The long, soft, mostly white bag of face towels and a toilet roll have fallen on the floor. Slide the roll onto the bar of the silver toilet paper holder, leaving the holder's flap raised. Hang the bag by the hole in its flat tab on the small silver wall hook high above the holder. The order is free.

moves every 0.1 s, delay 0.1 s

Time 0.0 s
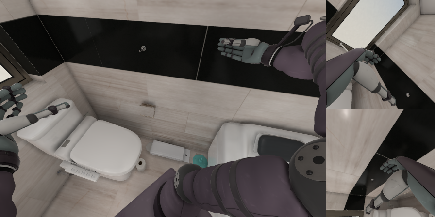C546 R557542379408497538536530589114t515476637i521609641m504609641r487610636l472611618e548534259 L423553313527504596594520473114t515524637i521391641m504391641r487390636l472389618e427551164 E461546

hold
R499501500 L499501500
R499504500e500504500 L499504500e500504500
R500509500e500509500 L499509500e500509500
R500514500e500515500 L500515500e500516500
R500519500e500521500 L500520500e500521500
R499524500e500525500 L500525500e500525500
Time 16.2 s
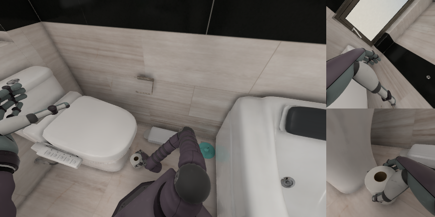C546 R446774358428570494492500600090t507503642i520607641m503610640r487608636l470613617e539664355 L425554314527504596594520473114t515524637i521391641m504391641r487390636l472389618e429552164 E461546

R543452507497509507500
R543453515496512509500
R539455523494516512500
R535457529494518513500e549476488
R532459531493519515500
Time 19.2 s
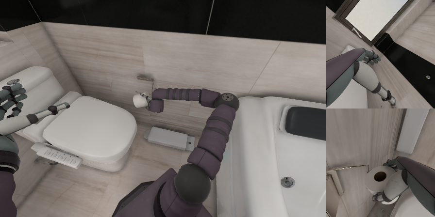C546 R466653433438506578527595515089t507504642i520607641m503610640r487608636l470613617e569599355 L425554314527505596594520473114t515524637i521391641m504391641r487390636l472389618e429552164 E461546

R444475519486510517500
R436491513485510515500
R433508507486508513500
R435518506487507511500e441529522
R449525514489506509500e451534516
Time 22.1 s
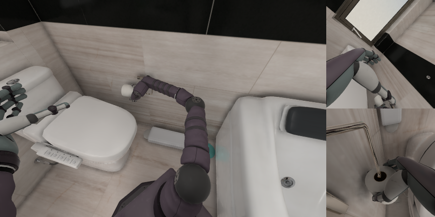C546 R444660457451515586499598483090t508504642i520607641m504610640r487608636l470613617e545617367 L425554314527505596594520473114t515524637i521391641m504391641r487390636l472389618e429552164 E461546

R544499488
R548500487
R548500487
R545502488
R539504489
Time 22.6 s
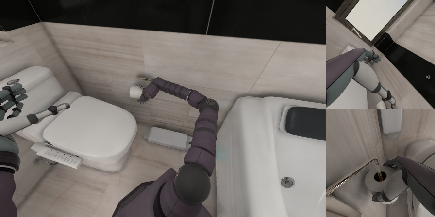C546 R462661453451514586499598483090t508504642i520607641m504610640r487608636l470613617e561616362 L425555314527505596594520473114t515524637i521391641m504391641r487390636l472389618e429552164 E461546

R527508493
R515511496
R506509498
hold
hold
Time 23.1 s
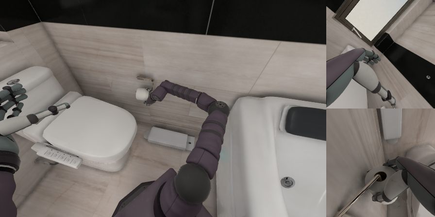C546 R472665450451514586498598483090t509504642i520607641m504610640r487608636l470613617e570616357 L424555314527505596594520473114t515524637i521391641m504391641r487390636l472389618e429552164 E461546

hold
hold
R500500499i501503499
Rt500505501i502507498m500500499r500500499
Rt501484499i501514493m500507496r500505497l500505497
Rt503461490i501516489m501515490r501510494l500508494
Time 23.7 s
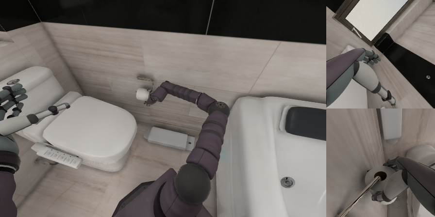C546 R473665450451514586498598483090t510505642i520611640m503610640r487607636l470613617e570616357 L425555314527505596594520473114t515524637i521391641m504391641r487390636l472389618e429552164 E461546

Rt505453481i500517487m501518488r500520488l500513490
Rt504466482i500513489m500512491r500522485l499515487
Rt501483487m500510492r500516489l499512490
Rt501492492
Rt504496496l500505495
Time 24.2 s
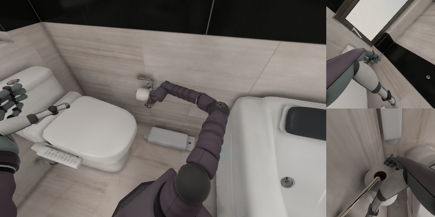C546 R473665450451514586498598483114t514454623i521633624m504631625r487633620l469629605e570616357 L425555314527505596594520473114t515524637i521391641m504391641r487390636l472389618e429552164 E461546

R501498499t503498498l500504496
R504498492t499500500e506502497
R509497483501499499500t498500500
R515496470
R521495460502499498500
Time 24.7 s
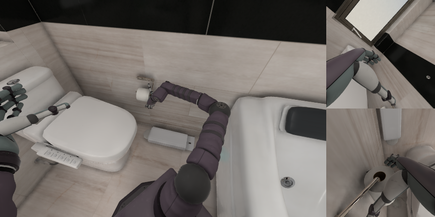C546 R474665448451514586499598483114t515452620i521633623m504633623r488634619l469633600e572616356 L425555314527505596594520473114t515524637i521391641m504391641r487390636l472389618e429552164 E461546

R525495453503498497500e534483474
R527499449503497496500e535484471
R526508452505493493500e531488472
R523518458506490489500e525489476
R518528468507486486500e517494483
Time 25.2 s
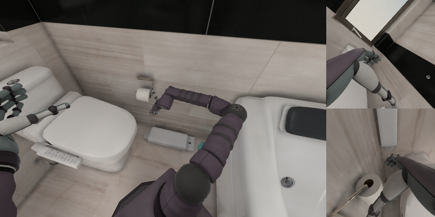C546 R484665429447513584505599488114t515452620i521633623m504633623r488634619l469634600e587609344 L425554314527504596594520473114t515524637i521391641m504391641r487390636l472389618e429552164 E461546

R514533477508485484500
R511536483508484483500
R509537486508484483500
R509537486508484483500
R509537487508484483500e501504500
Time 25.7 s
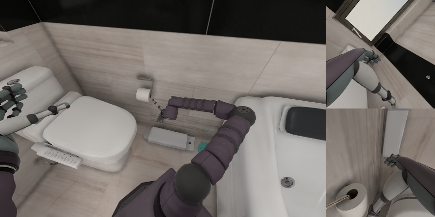C546 R489679419434518573529596502114t515452620i521633623m504633623r488634619l469634600e589608342 L424554314527505596594520473114t515524637i521391641m504391641r487390636l472389618e429552164 E461546

R510536487508484483500
R511536488507484483500
R512536489507484483500
R514536491507483483500
R517535493507483483500
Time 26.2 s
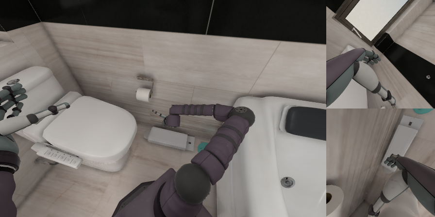C546 R492695414424528559548585521114t515452620i521633623m504633623r488634619l469634600e589610343 L424554314527505596594520473114t515524637i521391641m504391641r487390636l472389618e429552164 E461546

R519534494506483483500
R521534496506483483500e497499503
R522533497505483483500
R525533498505483483500
R527533500505483483500
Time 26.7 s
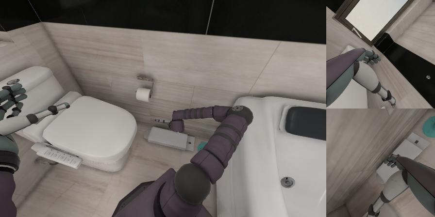C546 R499709411420540544558572539114t515452620i521633623m504633623r488634619l469634600e587609344 L425554314527505596594520473114t515524637i521391641m504391641r487390636l472389618e429552164 E461546

R529533501505482483500
R529532502504482483500
R532532504504482483500
R532531505503482483500
R534531505503482483500
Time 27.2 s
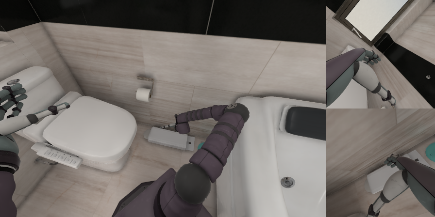C546 R511723411422556527560554559114t515452620i521633623m504633623r488634619l469634600e584608347 L424554314527505596594520473114t515524637i521391641m504391641r487390636l472389618e429552164 E461546

R533531505503482483500
R531532505504483483500
R528534506504483483500
R522535507505483483500
R516537509506483483500
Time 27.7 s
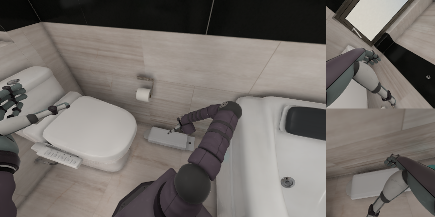C546 R524738412432573512554538576114t515452620i521633623m504633623r488634619l469634600e578610351 L424554314527505596594520473114t515524637i521391641m504391641r487390636l472389618e429552164 E461546

R507540510507484482500
R500543511508484482500
R491545513509485482500e476541513
R486547514509485483500e472544512
R482545514509486484500
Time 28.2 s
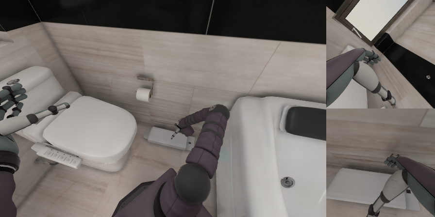C546 R528757417452587505539516591114t515452620i521633623m504633623r488634619l469634600e569626358 L424554314527505596594520473114t515524637i521391641m504391641r487390636l472389618e429552164 E461546

R481541513509488486500
R484532510507491489500
R488523507505494492500
R494512504503496495500
R496505502502498498500
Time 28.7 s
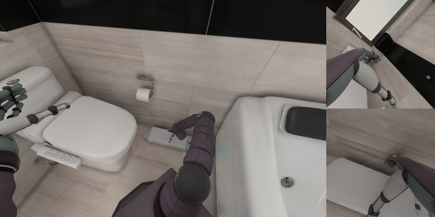C546 R523772421466594508527502596114t515452620i521633623m504633623r488634619l469634600e558638360 L425554314527505596594520473114t515524637i521391641m504391641r487390636l472389618e429552164 E461546

hold
hold
hold
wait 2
R500505500
R500513500
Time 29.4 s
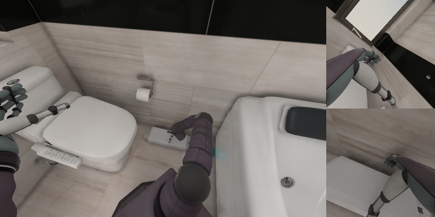C546 R522773422467594509526500597114t515452620i521633623m504633623r488634619l469634600e558639360 L425554314527505596594520473114t515524637i521391641m504391641r487390636l472389618e429552164 E461546

R500522499
R500527499
R500529499
R500530500
R500529500
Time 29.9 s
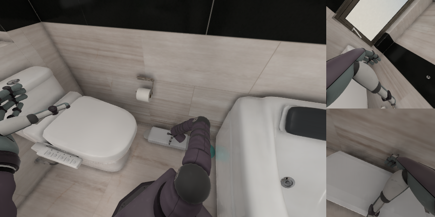C546 R522782421467594508525500597114t515452620i521633623m504633623r488634619l469634600e555647359 L425554314527505596594520473114t515524637i521391641m504391641r487390636l472389618e429552164 E461546

R500528500
R500524500
R500519500
R500514499t498500500
hold
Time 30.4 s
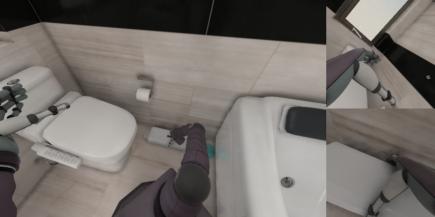C546 R522792422467594508525501597114t518451620i521633623m504633623r488634619l469634599e550659356 L424554314527504596594520473114t515524637i521391641m504391641r487390636l472389618e429552164 E461546

Rt496501500
Rt495501500
Rl500498502
Rt494501500
hold
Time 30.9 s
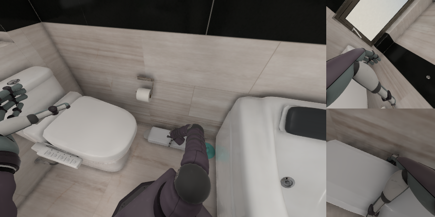C546 R522793422467594508525501597114t517451620i521633623m504633623r488634619l469635599e550659356 L425555314527504596594520473114t515524637i521391641m504391641r487390636l472389618e429552165 E461546

Rt494501500l500498502
hold
hold
Rt495501501l500498502
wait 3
Rt496501501
Rt491506506i502495506m500495507r498495506l496494507
Rt492512510r498493507l499496505
Rt494521514i501495506m500495507r499492507l501493507
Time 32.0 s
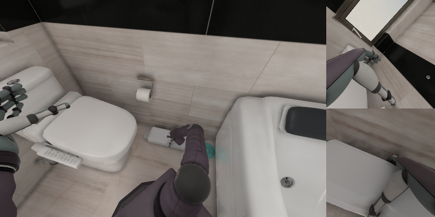C546 R522793422467594508525501597114t513453621i521632624m504633625r487633620l469633601e549659356 L425554314527504596594520473114t515524637i521391641m504391641r487390636l472389618e429552165 E461546

Rt497516511i500492506m500491506r500490506l503490509
Rt498520511i499491506m500490506r501489506l502488510
Rt499524511i499489506m500489505r501489505l502488509
Rt499525508i499488505m500488504r501488505l501488509
Rt499525508i500487505m500487504r501488504
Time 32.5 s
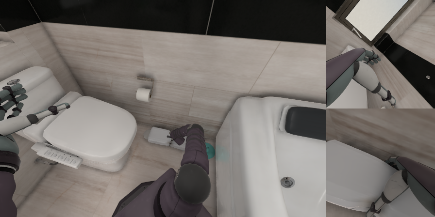C546 R523793422468594508525500597114t512467633i522622634m504621635r487619631l471623610e550659356 L425554314527504596594520473114t515524637i521391641m504391641r487390636l472389618e429552165 E461546

Rt499525507i500487505m500488504r501488504l501491506
Rt499523506i500487504m500489503l501487508
Rt498519505l501488507
Rt498516504i500492502
Rt498517504m500495501
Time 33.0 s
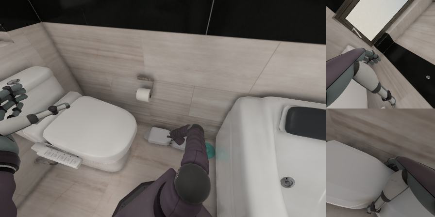C546 R523793423468594509525499597114t513477637i521609639m504608639r488608635l472614617e550659355 L425554314527504596594520473114t515524637i521391641m504391641r487390636l472389618e429552165 E461546

Rt499520505
Rt499521504
Rt499521504
Rt499522504
Rt500522503 E500491
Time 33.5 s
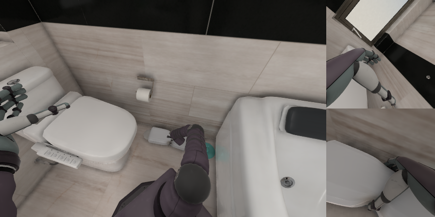C546 R523793422468594509525499597110t512484639i521609639m504608640r488607635l472613617e550660355 L425554314527504596594520473114t515524637i521391641m504391641r487390636l472389618e429552165 E461546

Rt500522503 E500468
Rt500522503 E500439
Rt500522502 E500418
Rt501522502 E500418
Rt501523502 E500441
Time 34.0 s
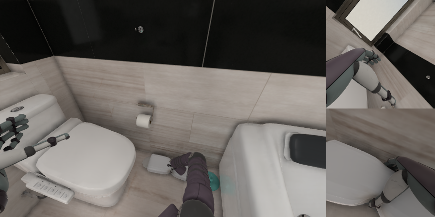C535 R520796419468594509525499597104t513489640i521609639m504608640r488608635l472613617e547663352 L422558310527504596594520473114t515524637i521391641m504391641r487390636l472389618e426556161 E461533

Rt501523501
Rt501523501
Rt501524500
Rt501525499
hold
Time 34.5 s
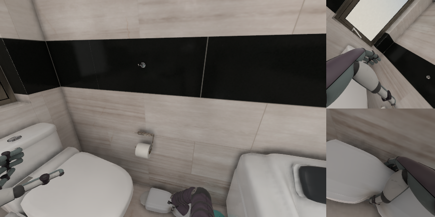C525 R519806415468594509524499597097t514497641i521609639m504608640r488608635l472613617e546673349 L421568306526504596594520473114t515524637i521391641m504391641r487390636l472389618e427566157 E461524

hold
Rt500517499
hold
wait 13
R498495498
R498485496
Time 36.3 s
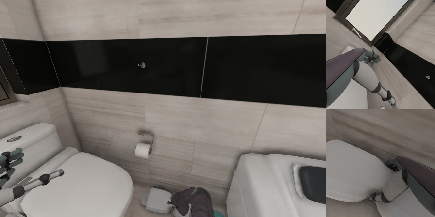C525 R518807415468594509524499597093t515501641i520610639m504609640r488608635l472613617e546673349 L421568306526504596594520473114t515524637i521391641m504391641r487390636l472389618e427566157 E461524

R498471495500500501500
R498460493500498501500e525460509
R500449491501494500500
R500443486502490499500
R500439480503485498500
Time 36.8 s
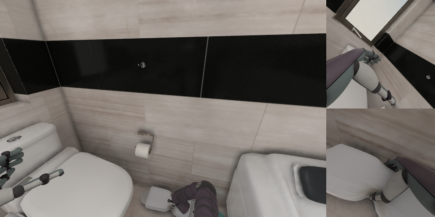C525 R518793412467594508521499598093t517501641i520610639m504609640r487609635l472612618e555657352 L421568306526505596594520473114t515524637i521391641m504391641r487390636l472389618e427566157 E461524

R500437476504481497500
R501436472505478497500
R500435471505476497500
R500435470505475498500e534441482
R500435471504475498500e529441480
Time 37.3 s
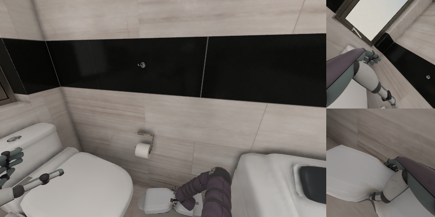C525 R518771403470595506497493600093t517501641i520610639m504609640r487609635l472612618e566637351 L421567306526504596594520473114t515524637i521391641m504391641r487390636l472389618e427566157 E461524

R499435471504475497500e526442477
R497434473505476496500e520441476
R495433475505476496500e514440475
R493433478506476495500
R489433482506476495500
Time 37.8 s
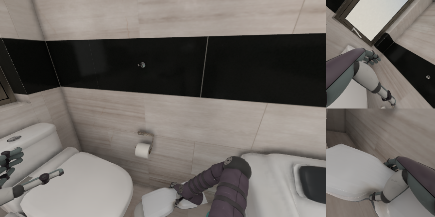C525 R518744392474597503463487592093t517501641i520610639m504609640r487609635l472612618e575612343 L421567306526504596594520473114t515524637i521391641m504391641r487390636l472389618e427566157 E461524

R486433484506476494500
R483432488506477493500
R480432491506478492500
R476431494507478492500
R473432497507478491500
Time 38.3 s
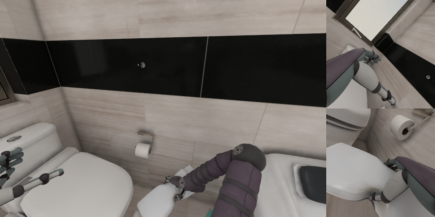C525 R513717386482598505434485573093t517501641i520610639m504609640r487609635l472612618e572588332 L421567306526504596594520473114t515524637i521391641m504391641r487390636l472389618e426566157 E461524

R471433501507479491500
R469434504508480491500
R467435508508482491500
R465437509509482490500
R463437511509483490500t497516499
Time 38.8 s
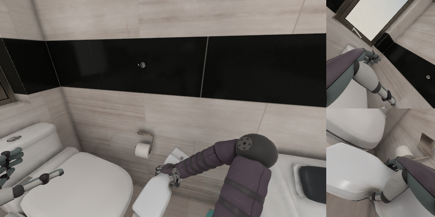C525 R502691387493599512414488549093t517501641i520610639m504609640r488608635l471612618e566570321 L421567306526504596594520473114t515524637i521391641m504391641r487390636l472389618e427566157 E461524

R463438512509484490500
R463438512509486491500
R463438512509488491500
R463438511509490492500
R462438511509492492500
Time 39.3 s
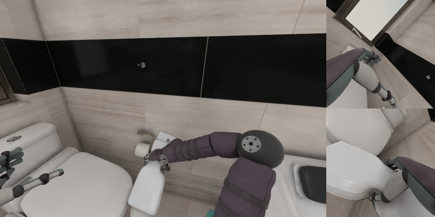C525 R488666393503597524404496528094t517501641i520610639m504610640r487608635l472612618e561562314 L421567306526504596594520473114t515524637i521391641m504391641r487390636l472389618e427566157 E461524

R462438511509494493500
R462438511510496494500
R463437510510498494500
R463437510511500495500
R463438510511502496500
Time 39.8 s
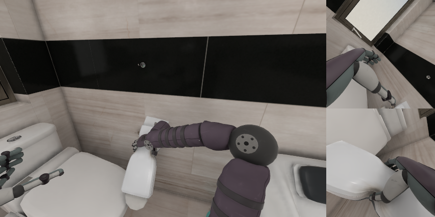C525 R472638399511592539402504520094t517501641i521610639m504609640r487608635l472612618e549555310 L421567306526504596594520473114t515524637i521391641m504391641r487390636l472389618e427566157 E461524

R464438510511504497500
R464438510511506497500
R464438510511507498500
R463438510512509498500
R463438510512510499500
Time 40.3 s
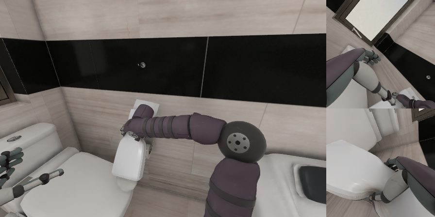C525 R459616403518585550404505526094t517501641i521610639m504609640r487608635l472612618e544554311 L421567306526504596594520473114t515524637i521391641m504391641r487390636l472389618e427566157 E461524

R463438510512510500500e481513532
R464438510512510501500e476514533
R466439511511509503500
R468438511511509505500
R471438512511508508500
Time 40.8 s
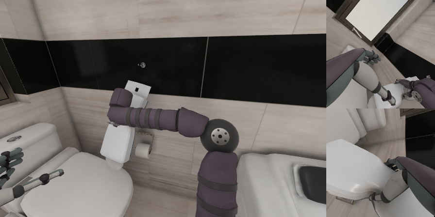C525 R444591408525576560408500540094t517501641i521610639m503609640r487608635l472612618e536559323 L421568306526505596594520473114t515524637i521391641m504391641r487390636l472389618e427566157 E461524

R474437512510507511500
R478437513510506514500e474507511
R481437514509504517500e478506509
R484439514509503519500e482505507
R487441513508501521500e486504504
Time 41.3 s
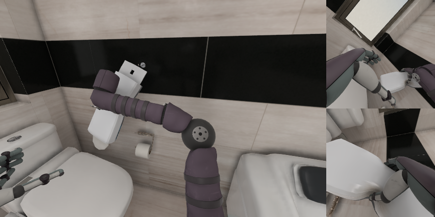C525 R433566414521571567414480548094t517501641i521610639m503609640r487608635l472612618e524563329 L421568306526505596594519473114t515524637i521391641m504391641r487390636l472389618e427566157 E461524

R490445512508501520500e488503503
R492451511507500519500
R493461509506500515500
R495472506504500512500
R498483503
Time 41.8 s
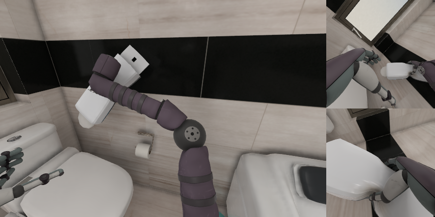C525 R427543420502567574425453545094t517501641i521610639m504609640r487608635l472612618e518564331 L421568306526504596594520473114t515524637i521391641m504391641r487390636l472389618e427566157 E461524

hold
hold
hold
hold
hold
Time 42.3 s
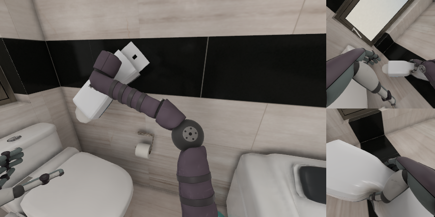C525 R427541421499567575427449545094t517501641i521610639m503609640r487608635l472612618e518564331 L421568306526504596594520473114t515524637i521391641m504391641r487390636l472389618e427566157 E461524

hold
hold
hold
hold
hold
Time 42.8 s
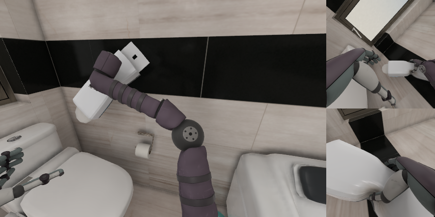C525 R427541421499567575427449545094t517501641i521610639m504609640r487608635l472612618e518564331 L421568306526504596594520473114t515524637i521391641m504391641r487390636l472389618e427566157 E461524

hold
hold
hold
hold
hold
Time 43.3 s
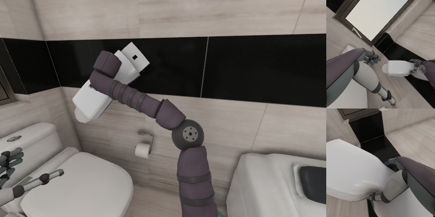C525 R427541421499567575427449545094t517501641i521610639m504609640r487608635l472612618e518564331 L421568306526504596594520473114t515524637i521391641m504391641r487390636l472389618e427566157 E461524

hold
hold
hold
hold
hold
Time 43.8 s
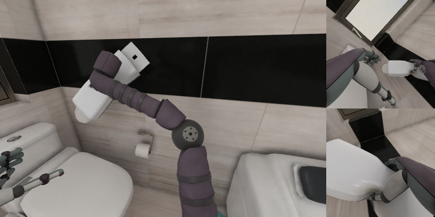C525 R427541421499567575427449545094t517501641i521610639m504609640r487608635l472612618e518564331 L421568306526504596594520473114t515524637i521391641m504391641r487390636l472389618e427566157 E461524

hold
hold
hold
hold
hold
